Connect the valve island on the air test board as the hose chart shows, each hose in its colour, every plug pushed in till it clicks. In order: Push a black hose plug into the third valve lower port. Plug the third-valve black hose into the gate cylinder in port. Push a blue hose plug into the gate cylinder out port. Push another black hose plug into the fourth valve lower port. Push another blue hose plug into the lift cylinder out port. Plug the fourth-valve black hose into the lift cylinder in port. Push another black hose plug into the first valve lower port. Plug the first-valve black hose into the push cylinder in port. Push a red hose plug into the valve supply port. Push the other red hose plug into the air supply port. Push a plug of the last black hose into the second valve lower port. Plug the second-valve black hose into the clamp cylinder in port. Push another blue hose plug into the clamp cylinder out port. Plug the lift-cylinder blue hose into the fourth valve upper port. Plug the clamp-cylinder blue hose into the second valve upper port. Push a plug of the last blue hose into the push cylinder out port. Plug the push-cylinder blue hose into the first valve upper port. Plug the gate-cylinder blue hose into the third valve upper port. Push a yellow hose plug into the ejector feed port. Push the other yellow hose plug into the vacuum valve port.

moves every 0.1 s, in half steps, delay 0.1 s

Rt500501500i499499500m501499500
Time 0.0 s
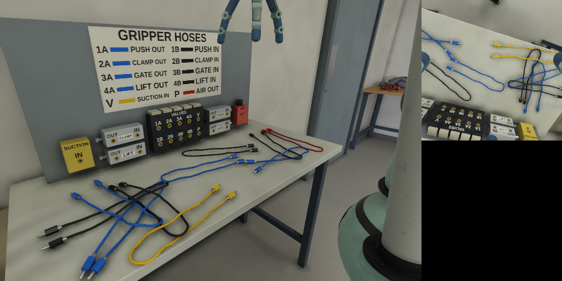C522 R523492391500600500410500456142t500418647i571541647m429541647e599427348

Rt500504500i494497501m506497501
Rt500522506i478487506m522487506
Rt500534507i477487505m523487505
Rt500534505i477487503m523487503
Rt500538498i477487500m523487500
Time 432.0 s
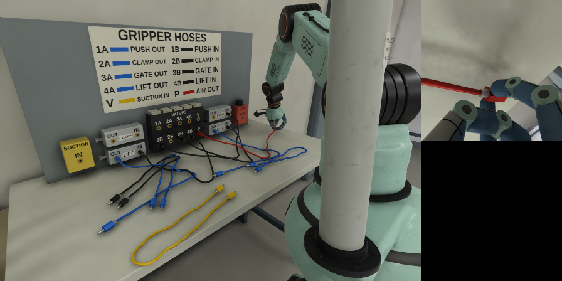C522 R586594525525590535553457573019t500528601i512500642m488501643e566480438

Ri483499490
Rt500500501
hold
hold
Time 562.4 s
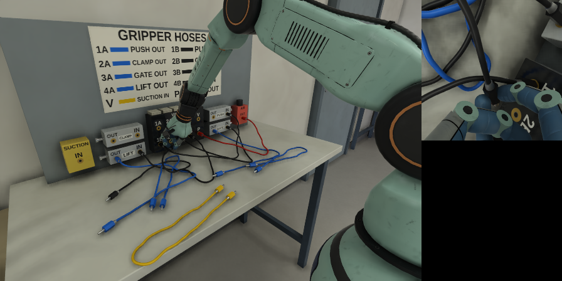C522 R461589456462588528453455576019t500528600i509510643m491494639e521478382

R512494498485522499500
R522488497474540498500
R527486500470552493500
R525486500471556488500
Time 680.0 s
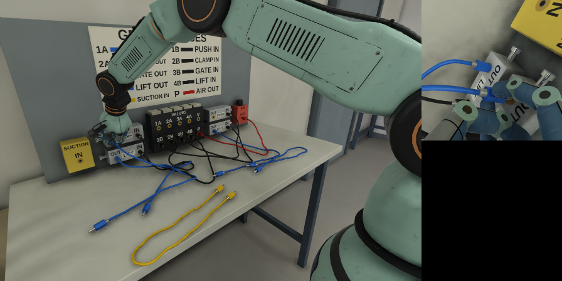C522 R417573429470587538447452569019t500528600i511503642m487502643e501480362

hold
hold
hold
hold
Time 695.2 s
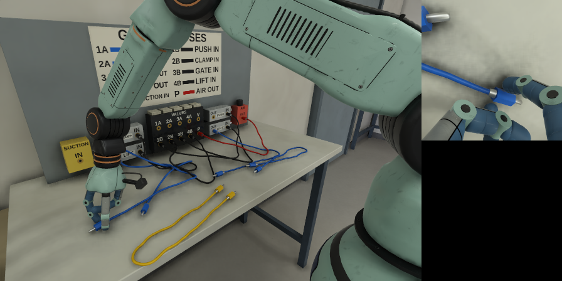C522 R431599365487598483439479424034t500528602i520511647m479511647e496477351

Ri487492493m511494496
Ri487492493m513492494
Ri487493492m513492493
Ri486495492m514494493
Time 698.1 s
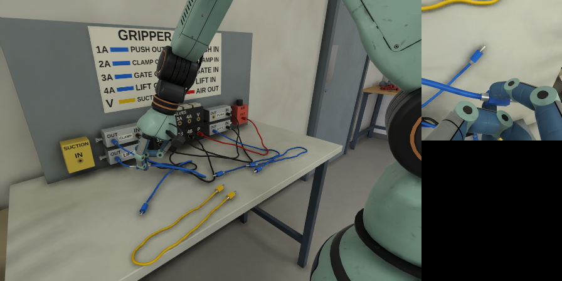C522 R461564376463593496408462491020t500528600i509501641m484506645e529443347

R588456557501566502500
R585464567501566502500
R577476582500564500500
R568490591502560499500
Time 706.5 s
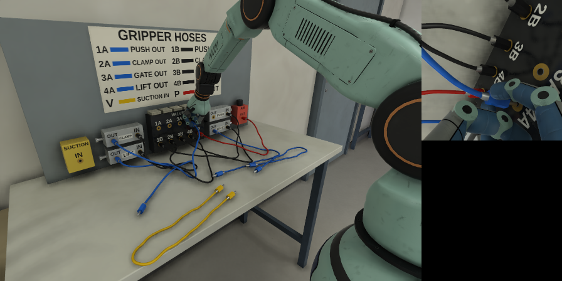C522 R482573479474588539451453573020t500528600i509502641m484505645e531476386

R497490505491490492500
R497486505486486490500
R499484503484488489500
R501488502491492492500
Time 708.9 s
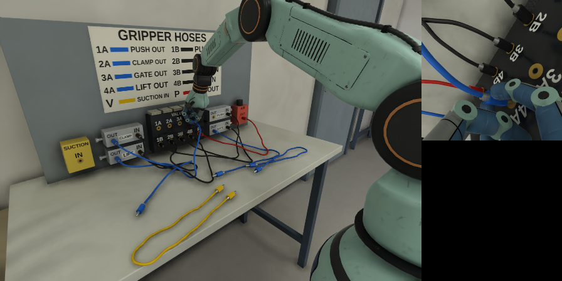C522 R481570480478594526440466572020t500528600i509502641m484504644e530482389

hold
hold
hold
hold
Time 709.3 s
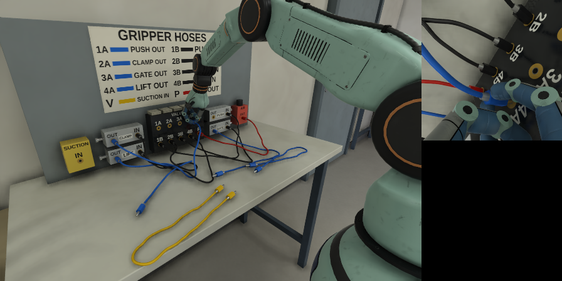C522 R481570480478594526440466572020t500528600i509502641m484504644e530482389

hold
hold
hold
hold
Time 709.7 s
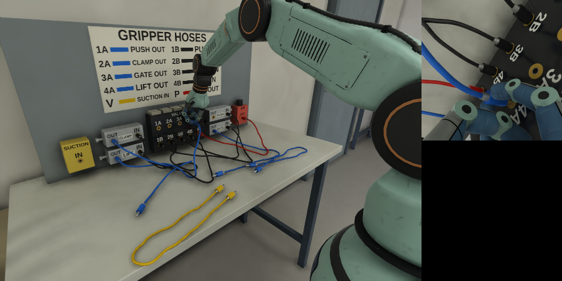C522 R481570480478594526440466572020t500528600i509502641m484504644e530482389

hold
hold
hold
hold
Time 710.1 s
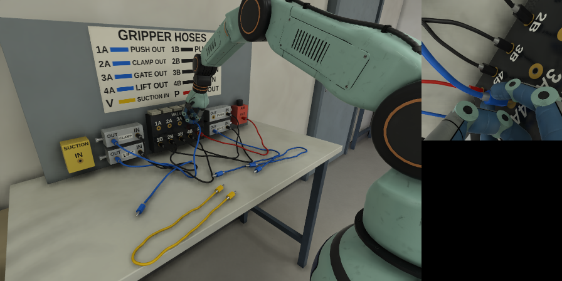C522 R481570480478594526440466572020t500528600i509502641m484504644e530482389

hold
hold
hold
hold
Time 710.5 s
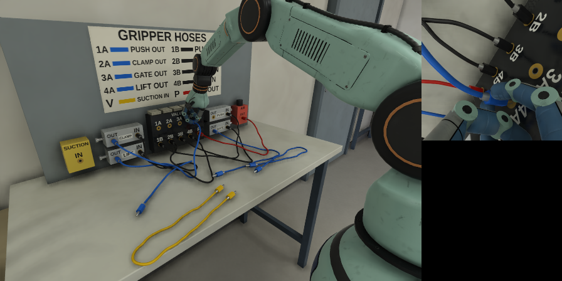C522 R481570480478594526440466572020t500528600i509502641m484504644e530482389

hold
hold
R501500502503502503500
R499502504506502504500
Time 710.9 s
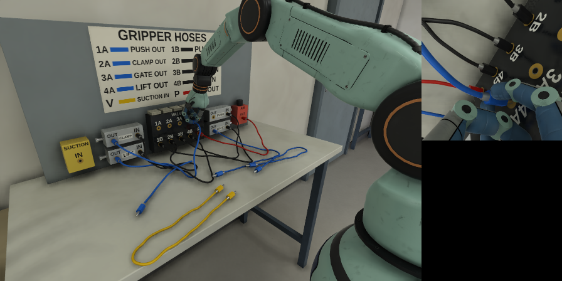C522 R481570480478594527440465572020t500528600i509502641m484503644e530482389

R496500508
R490498509503500501500
R489498512
R488498514
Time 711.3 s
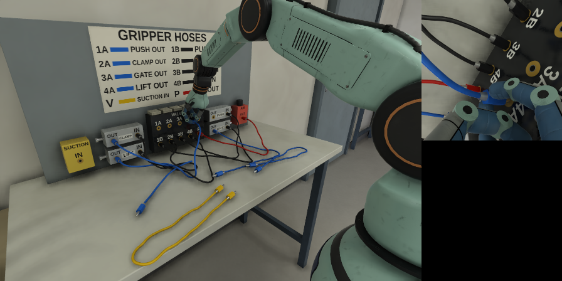C522 R480570481476593529441462572020t500528600i510500640m484501643e530481389

R488498514
R488500514
hold
hold
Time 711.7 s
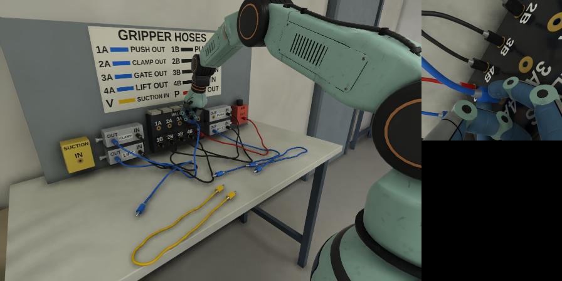C522 R479569483476593529442462572020t500528600i510499640m485498642e530484390

R500500500
R503502497
hold
R500500500
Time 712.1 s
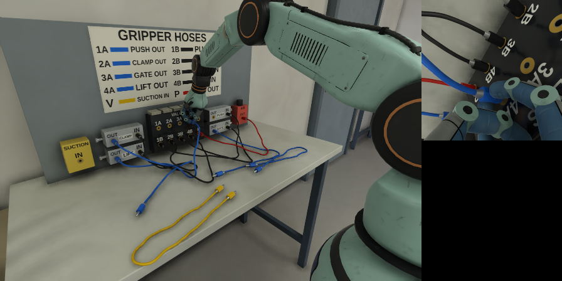C522 R479570483476593530442462572020t500528600i510501641m485500643e530484390

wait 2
Ri506504499m494504499
Rt500500501
Ri506504499m494504499
Rt500500502i508505501m492506501
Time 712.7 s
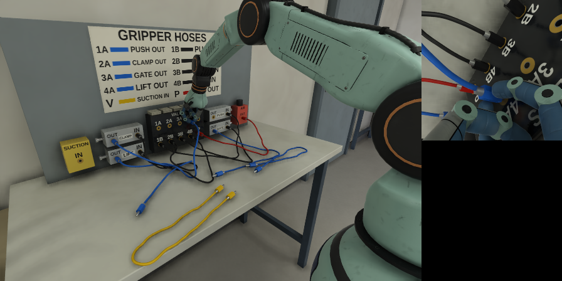C522 R479569483476592530442462572024t500528600i513503640m482503642e530483390

Rt500500502i507507505m497506503
Rt500500501i502505504m501505503
Rt500500498i499502503m504503503
Rt500499497i497501502m504502502
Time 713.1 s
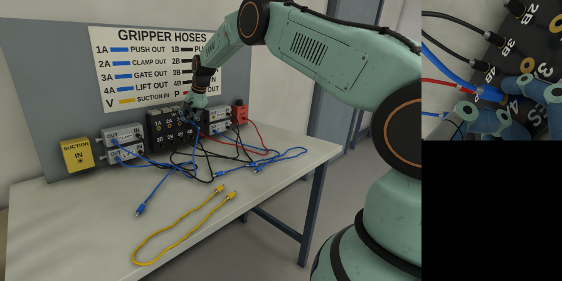C522 R479570483476593530442462572035t500528602i521510643m477509644e530484390

Ri496501502m506503502
Ri497502502m506504502
Ri499503502
Rt500500501i503503502m502504500
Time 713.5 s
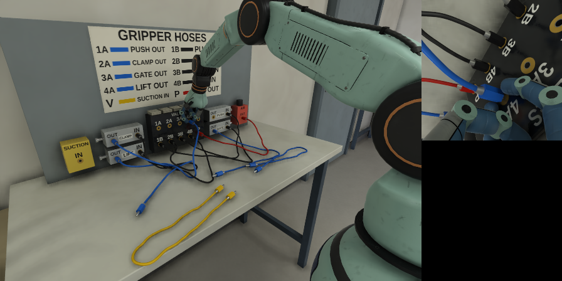C522 R479570483476593530442462572030t500527599i517510646m482511647e530483390

R500500500i505503502m498504499
R504502494503500501500t500501502i507503501m494504499
R510502486506500504500t500501502i508502499m493501498
R513502483506500504500t500501502i503500499m494499499
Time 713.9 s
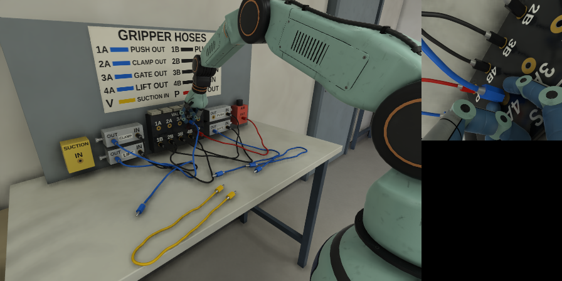C522 R480570482476592530442461571034t500528600i521513648m482513647e530482390

R515500482506500504500i498498499m499498500
R512502486504500505500i496498500m502499501
Ri496499500m503499501
hold
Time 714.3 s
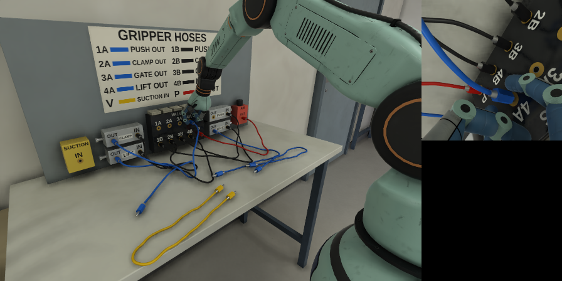C522 R482570479472590534444456570037t500529602i523512647m478512646e532475387

Ri497499500m503499500
Ri494497501m506497501
Ri494496501m506497501
Ri494496501m506496501
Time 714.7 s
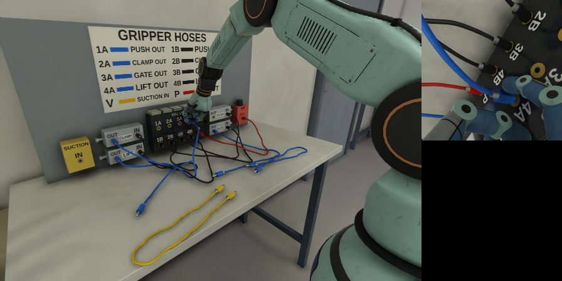C522 R483570478472590534444456570032t500529602i519511647m481511647e532475387

Ri492495499m508495499
Ri491495497m508495498
Ri489495496m510495497
Ri489495496m510495497
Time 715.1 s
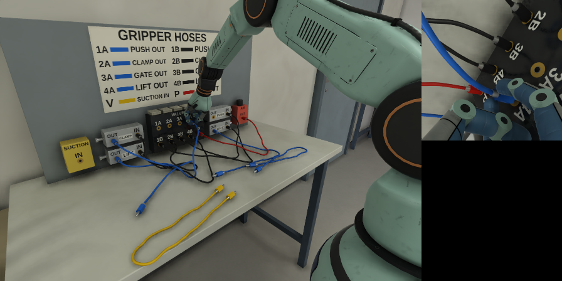C522 R483570479472590534444456570023t500529602i513507648m486507649e532475387

Ri490496496
Rm511496496
Ri494500498
Ri495502498
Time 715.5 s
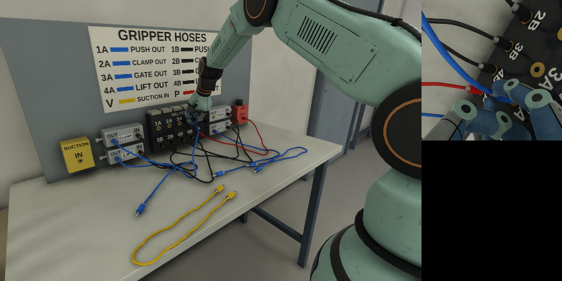C522 R483570479472590534444456570021t500529602i510503647m486507649e532474387

hold
Rt500500498i503502500m502499499
Rt500499498i506503500m493503501
Ri506504499m493504500
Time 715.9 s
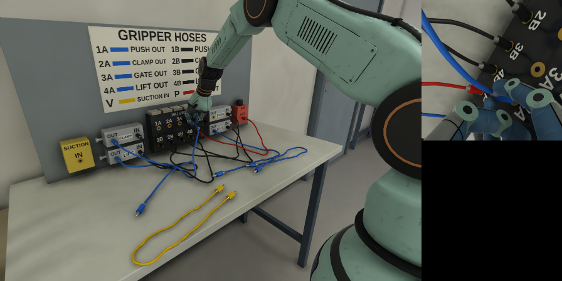C522 R483570479472590534444456570021t500528602i512504647m487507649e532474387

Ri506504500m493504500
Ri506504500m497502499
Rt500501501i503503500m500501498
Rt500501502i501503500
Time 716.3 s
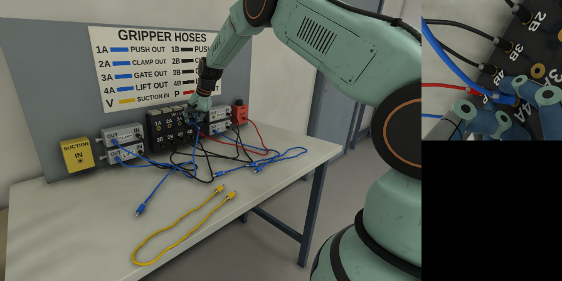C522 R483570478472590534444456570031t500528600i518508647m479511649e532475387

hold
Rm500501499
hold
hold
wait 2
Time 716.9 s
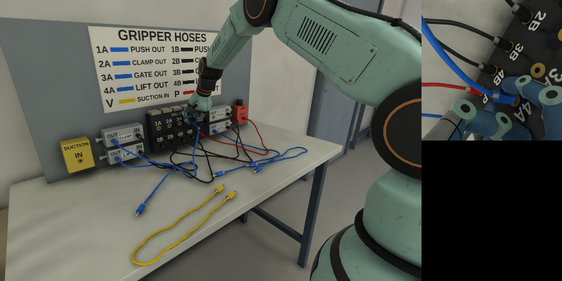C522 R483570478472590534444456570033t500529602i519511647m481512647e532475387

R506502492503500501500
R512502486
R509500489503498501500
hold
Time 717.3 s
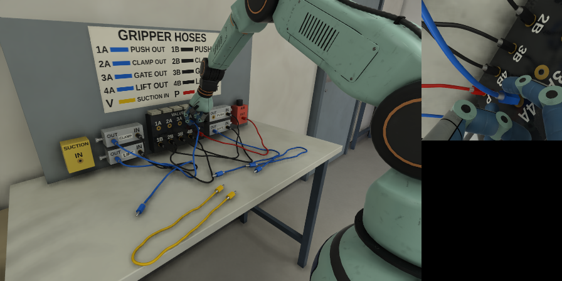C522 R484570477472589535444455569033t500529602i519511647m481512647e533472386

R500502500500500500500
hold
Ri493496500m507495500
Ri494497501m506496501
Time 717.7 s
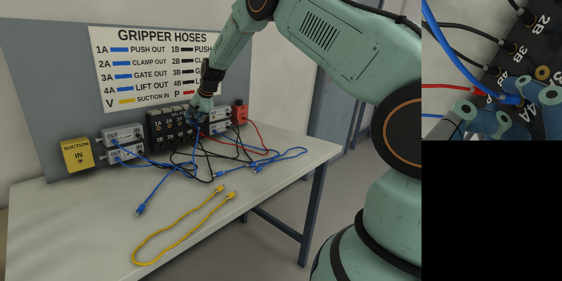C522 R484570476471589536444454569033t500528602i519511647m481512647e533472385

Ri493496501m506496501
Ri492495498m508495498
Ri491495497m509495497
hold
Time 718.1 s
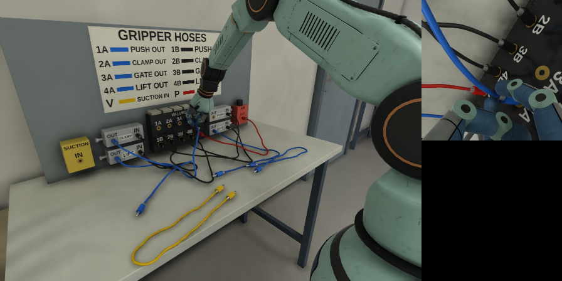C522 R484570476471589536444454569019t500529602i510506647m489506647e533472385

hold
Rm508496497
Rt500500499m511496496
Rt500499498m511496495
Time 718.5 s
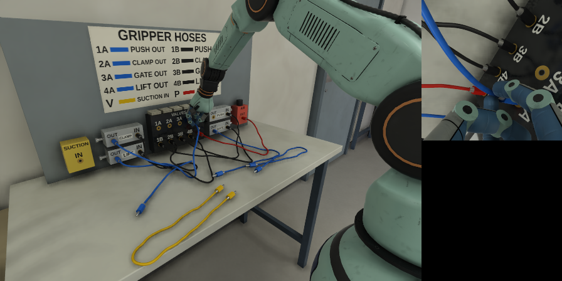C522 R484570477471589536444454569017t500528602i510504647m491504647e533472385

Ri495499498m513495494
Rt500499500m514495492
Rt500500501m514495492
Rm514496492
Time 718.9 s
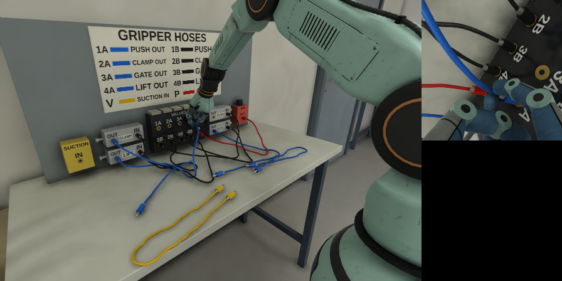C522 R484570477471589536444454569016t500528601i511504647m493504647e533472385

hold
Rt500500498
Rt500500497
Rm514497492
R497498505
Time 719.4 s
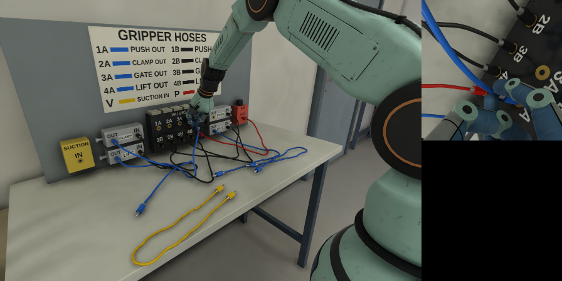C522 R484570477471589536444454569016t500528599i512504647m493504647e533472385

R494494513t500500501
R490494516
R489492516t500500502i491502498m513500493
R487492517t500500502i485505497m513504494
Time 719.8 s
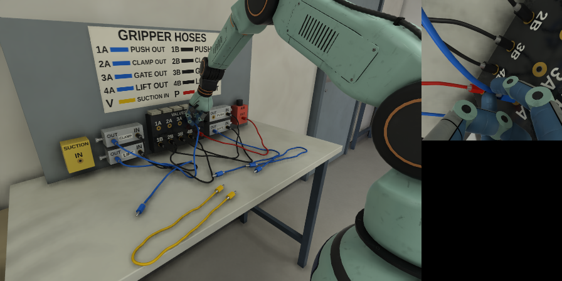C522 R483570478472589535443455569015t500528600i512500646m494500645e533474386

R487494517i485504496m512506494
R485496520i485504497m510507496
R486498521t500500498i484504496m510507496
R487498519i486505496m509508497
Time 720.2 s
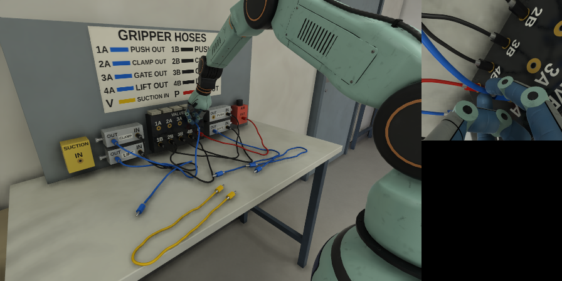C522 R482569480472589535443455569017t500528601i509494645m491495644e532476387

R489502516
R487502513
R486500509i500513502m506510503
R489496510t500500501i503515503m508508502
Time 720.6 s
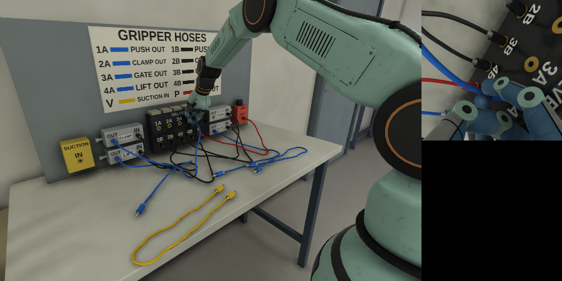C522 R481569481472589535443455569018t500528599i507492644m490493643e532477388

R491494511i503515503m510507501
Rt500500502i502515503m507509502
Rt500500502i501514504m504511503
Rt500500501i498512504m501513504
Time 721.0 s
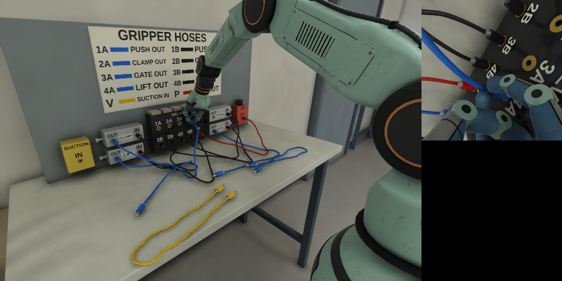C522 R481569482472589535443455569018t500528601i513497645m493493644e532477388

Rt500500498i490503499m502512501
Ri488498497m499514501
R501502497i488498496
R511506488m498514502
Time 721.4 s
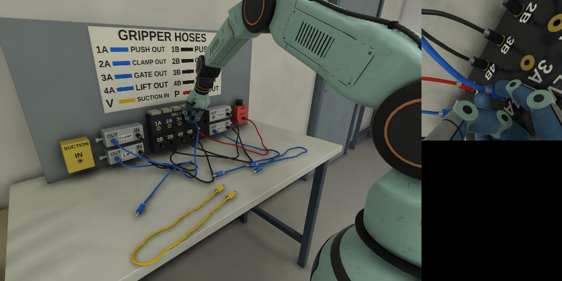C522 R481568482472589535443455569019t500528600i510507648m490493644e532478388

R518506484m500513502
R519506481t500500501m504511502
R515506487
hold
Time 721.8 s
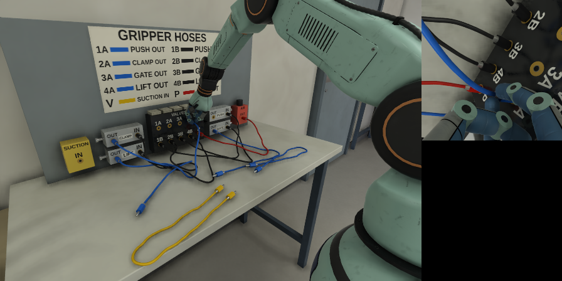C522 R484570478471589536444454568019t500528600i506508647m489509647e533473386

Rt500500502m507491497
Rt500500501m505488497
Rt500500499i503502500m499495499
Rt500500498i506505500m493503500
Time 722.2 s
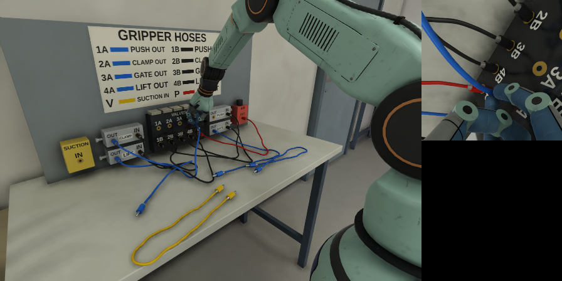C522 R484570478471589536444454569016t500528602i507507647m491505647e533473386

Ri505506500m495505500
Ri506505499m494508501
Ri508503500m496505500
Rt500500501i507500500m496502500
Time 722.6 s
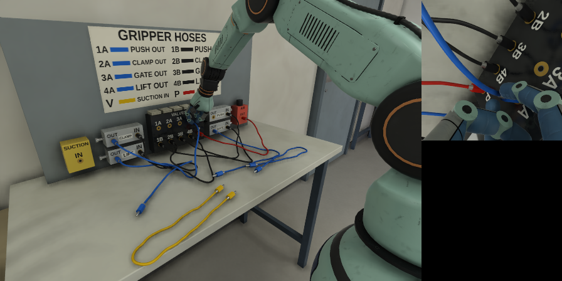C522 R484570478471589536444454569027t500528600i512513647m485511648e533473386

Rm497500499
Rt500500502i503498500m497499500
Rt500500502
Rm499500500
hold
